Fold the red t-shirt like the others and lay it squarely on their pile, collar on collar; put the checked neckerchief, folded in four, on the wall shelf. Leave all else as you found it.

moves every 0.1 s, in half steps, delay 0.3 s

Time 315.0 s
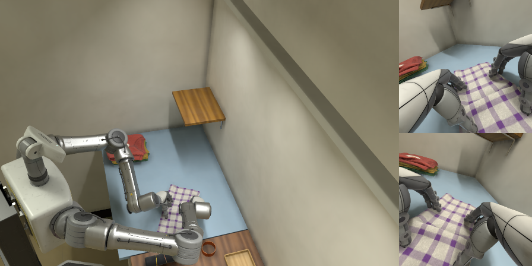C543 R522904535472596508521498598091t510498635i524602638m507610636r489606631e516813432 L496904538530596499491501400085t511496636i525398637m507392636r489392631e427829578

Rt499520497i500492499m500494500r500496500 Lt500478496i500510500m500507500r500503500
R498510501t498511497m500495500r500495500 Lt499484496i500510499m500509500r500506500
Rt501519492i500483496m500478498r500494500 Lt500487494i500513496m500516498r500507501
Rt499508496i500488497m500482499r500496500 L497506499t498497497i500506497m499515499
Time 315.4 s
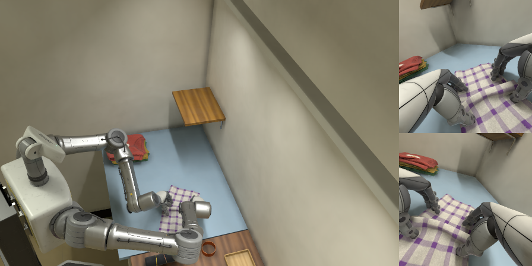C543 R522904535472596507521498598049t515527636i524586638m507599636r489603631e516813432 L496904539529596499491502400052t515472635i524410639m507398635r489395631e427829578

R496506495t498497499i500494498m499485500r500491500 Lt497507501i501504498m499512500r499510501
Rt496479503i501510501m500500501r499491500 L497504497497500499500t496521503i501494500m500503501
Rt497485503i501505501m500497501r499484501 Lt497516503i501497500m500504501r499517501
Rt498488502i500506501m500501501 L497506497497500499500t498513501i500495500m500501501r499516500
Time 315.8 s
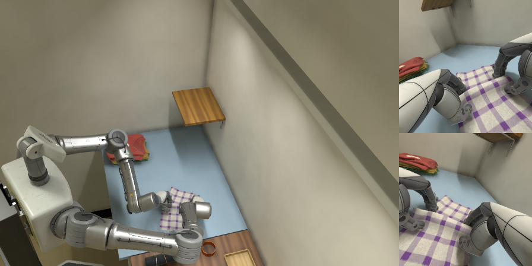C543 R523904536472596509520497598021t517540631i524573634m507582634r489600631e516813432 L496904539529596501491503400030t517463630i524421635m506412634r490397631e427829578

Rt499494501i500501500m500500501r500485500 Lt499505501i500499500m500502501r499517500
Rt499491500i500505500m500505500r500490500 Lt499507500i500496500m500496500r499511500
R497508497499500503500t499496500i500499500m500502501r499488500 Lt499504500i500499500m500499500r499509500
Rt499493499i500502500m499505500r499496500 Lt499508500i500496500m500495500r499503500
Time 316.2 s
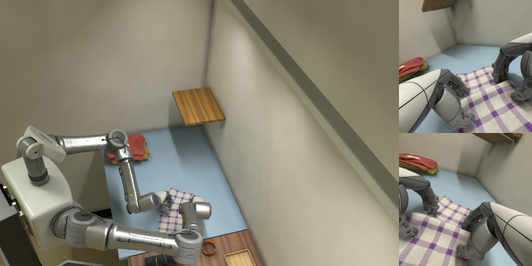C543 R523904536473596509520496598043t514521634i525581636m507580635r489586631e516813431 L496904539529596501491504400050t513481634i525416635m506416635r489412631e427829578

Rm499504500r499498500 L498508496500500500500t499505500i500499500m500499500r499504500
R496508495498502501500t499493500i500505500m499508500r499503500 Lr498503500
R498508495500502500500t500497500i500501500m500504500r499502501 L497508497t500501500i500501500m500501500r499503500
Rm500503500r499503501 Lt500498500r500501501
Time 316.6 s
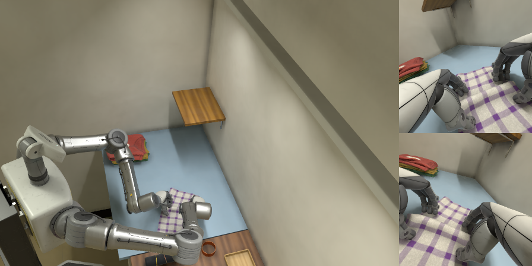C543 R523904536472596510520496598052t513515634i525583636m506584635r489580631e516813431 L496904539529596501491504400057t513486634i525413635m506412635r489415631e427829578

Rt500506500i500496500m501497500r500499500 Lt501489499i500506499m500503499r500502501
Rt501512499i500493499m500495499r500498500 Lt501480498i499510499m500506499
Rt501517498i499491498m500493499 Lt501479497i499511499m500507499r500503500
Rt501512499i500494499r500496500 L497508499499500498500t500488498m500506500r500506500
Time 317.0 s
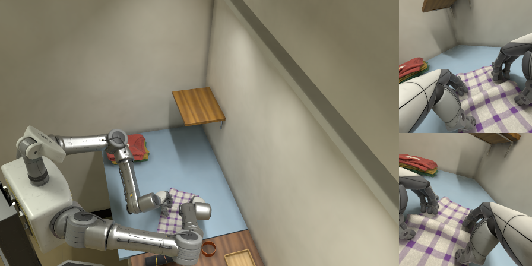C543 R523904535473596510521495598056t513514634i525584636m506589635r489582631e516813431 L495904539529596501491504400056t513485634i525413635m506413635r489416631e427829577

Rt500504500m500496500r499495501 Lt499498500i500504500m500505500r500508501
Rt499499501r499494501 Lt498503501m500504500r499510501
Rt499498501i500499501m500497501 Lt498504501r499506501
Rt499497501i500500501m500499501 Lt498505501i501499500m500500501r499507500
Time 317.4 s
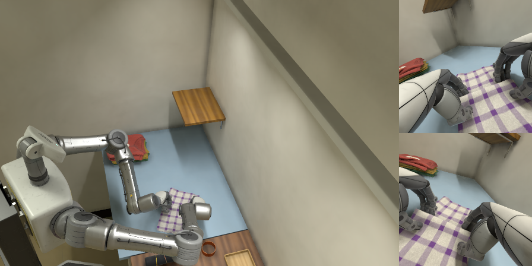C543 R523904535473596511521495598033t515529633i525576634m506581634r489580631e516813431 L495904539529596503491505401026t516465632i524425634m506421635r490418631e427829577

Rt499497500i500502500r500498500 L498508496t499506501i501498501r499505500
R496506495t499495500i500505500m500501500r500501500 L498506496t498509501i501494501m500497500r499501500
Rr500502500 Lt499508501m500497500r499500500
Rr499501500
Rt500500501i500500501m500499500r499499500 Lt500500501i500501500m500501500
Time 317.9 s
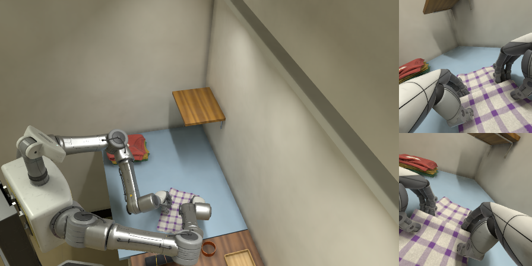C543 R523904536473596511521495598035t515526634i525576635m506579635r489579632e516813431 L495904540529596503491506401031t515471633i525425635m506423635r489419632e427829577

Rt500502500i500499500r499496500 Lt500496500m500501500r500506500
Rt501508499i500496499m500497499r499494500 Lt501492499i499504500m500502500r500508500
Rt501515497i500492498m500495499r499493500 Lt501491498i499505499m500502499r500509500
Rt501513497 Lt500493499m500503500r499508500
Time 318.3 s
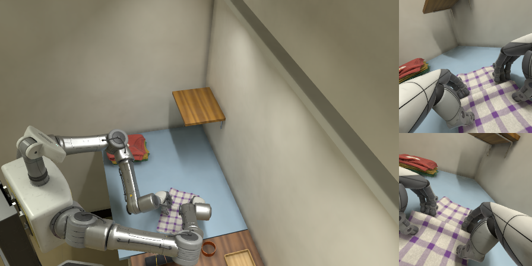C543 R523904535473596511521495598041t514522634i525580636m506580635r489581631e516813431 L495904539529596502491505401040t514477634i525421635m506421635r489417631e427829577

R497504497t501515496i499492498m500495499r500494500 L498504496t500493498i500505499m500503499r499507500
Rt500511497i499493499m500495499r500494500 Lt500494499m500503500r499507500
Rt499507499r500494500 L497504497t500488497i500508499m500505499r499506500
R495502498t499504499i500496500m500496500r500494500 Lt500488497m500505499
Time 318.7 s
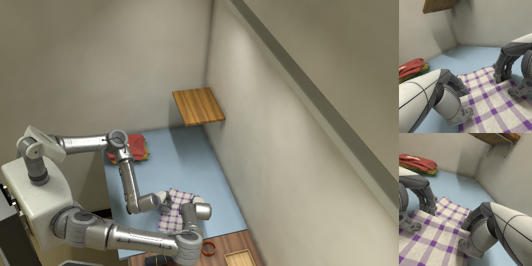C543 R523904535473596511521495598019t517538631i524571634m506574634r489577631e516813431 L495904539529596502491505401026t516467633i524427634m506424635r489423631e427829577

Rt499504500i500496500m500497500r500494500 Lt501485495i499509498m500506499r500506500
Rt499501500i500498500m500497500r500495500 Lt500492498r500507500
Rt498497502i500501501m500499501r499495500 L497502497t498500501i500502500r500507500
Rt498494502m500499501r499495500 Lt498505503i500499501m500501501r499506500
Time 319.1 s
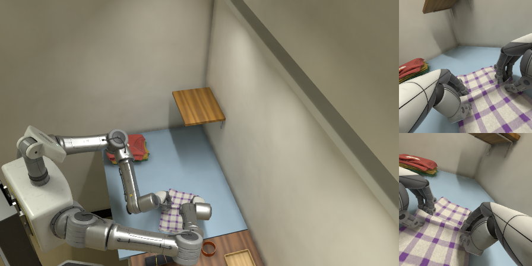C543 R523904535473596510521495598006t518545630i524565633m506570634r489572631e516813431 L495904539529596502491505401008t518456630i524434633m506429634r489426631e427829578

Rt498493503i501503502m500500501 Lt498507503i501498501m500500501r499505500
Rt498494502r500497500 Lt498507502r500505500
L497504499t498505502i501499501
Rm500499500r500497500 Lt499504501i500499501
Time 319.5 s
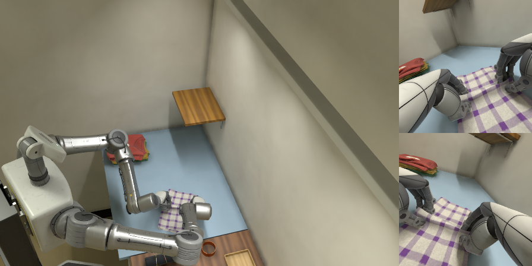C543 R523904535473596510521495598010t517541632i524566634m506568635r488566631e516813431 L495904539529596502491505401006t518456632i524436634m506432634r489432632e427829578

Rt499498501 Lt499503501i500499501m500500501
hold
Lr499502500
hold
Lt500501500
Lr500502500
Rt500499500
Rt499496500i500502500m500502500r500503501 Lt499503500i500498500m500498500r500498500
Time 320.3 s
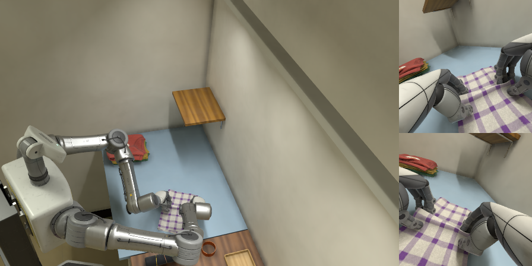C543 R523904535473596510521496598014t516536634i525567635m506567635r489564631e516813431 L495904539529596502491505401015t516464634i525433635m506432635r489436631e427829578

Rt499493500i500505500m500505500r500508501 Lt499507501i500495500m500496500r500495500
Rt499492500i500507500m500507500r500508500 Lt499508501i500493500m500495500
Rt499493500 Lr500493500
R496502500t499494500r500509501 Lr500491501
Rm500501501r500510501 Lm500499500r500489501
Rt499496501r500510501 Lr500490501
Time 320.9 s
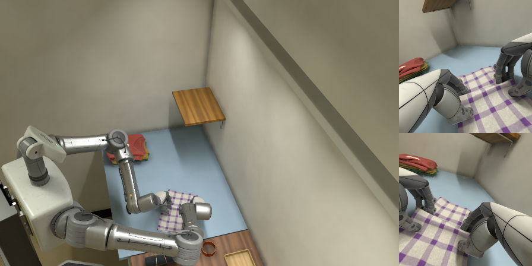C543 R523904535473596510521496598026t515530634i525573635m506572635r489568630e516813431 L495904539529596502491504401027t515470634i525428635m506428635r489434630e427829578

Rt499495501i500502500m501504501r500510501 Lt500502500i500499500m500498500r500491501
Rr500508501 Lt500503500i500498500m500497500r499492501
Rm501505500 Lm500498500
Rm500503500r500502501 Lr499496502
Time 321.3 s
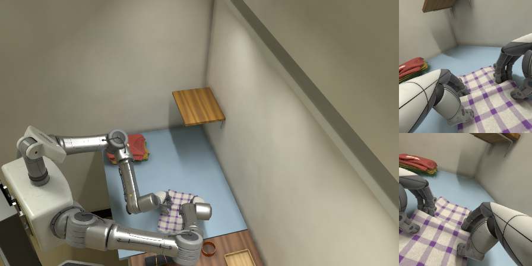C543 R523904535473596510521496598032t514525634i525575635m506573635r489577631e516813431 L495904539530596501491504401029t515472634i525426635m506427635r489424630e427829578

Rt499495500i500502500m500504500r499503500 Lt500503499i500498500m500498500r500496502
R496504500i500503500m499502500 Lt500503500i500498500r500495502
Rt499495500m499500500r499502500 L499504503t500502500r500495501
Rr500501501
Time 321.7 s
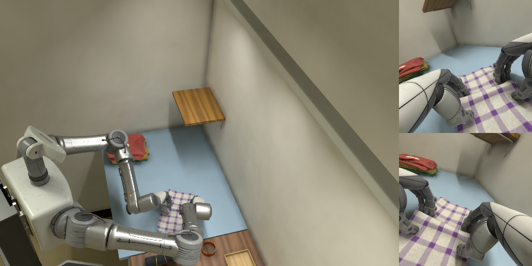C543 R523904535472596510521496598037t514524634i525576635m507579635r489582631e516813431 L495904539530596502491504401034t514474634i525424635m507424635r488421631e427829578

Rt499494500i500503500m500502500r500503501 Lt500502500i500497500m500497500r499494501
R496504500m500503500 Lr499493501
Li500498500m500498500
L498504501
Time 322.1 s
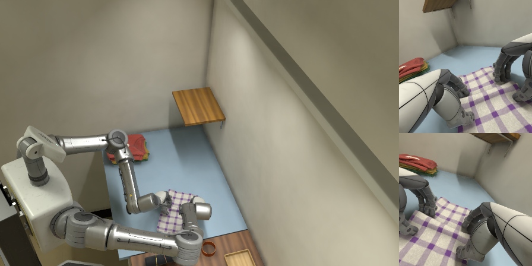C543 R523904535473596510521496598044t513519634i525580635m506580635r488583631e516813431 L495904539529596502491505401039t514477634i525422635m507422635r489420631e427829578

Rt499496500i500503500m500503500r500505500 Lt500502500i500498500m500498500r500493501
Rr500506500 Lr500493501
Ri500502500 L499504503r500493501
hold
Rt499495500i500503500m500503500r500504501 Lt499503500i500498500m500498500r499493501
